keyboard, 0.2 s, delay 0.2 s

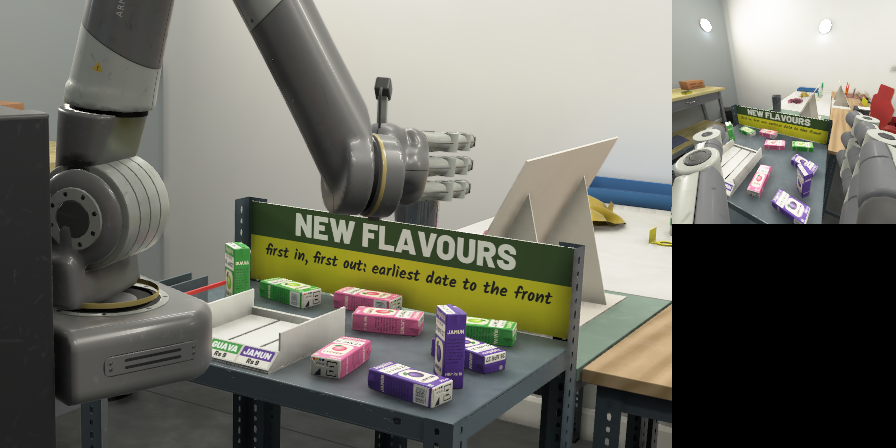R 82 200 1442, 18 7 98, 98 5 -18, 152, tips 0 -92 176, 30 90 178, 0 90 178, -30 90 178. Base. Camera 560, 1 20 98, 100 -3 0

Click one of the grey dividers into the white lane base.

> a10 f6 w14 k3 q5 l1 x20 thumb 0 2 0 index 0 -3 -1 middle 0 -3 -1 ring 0 -3 -1
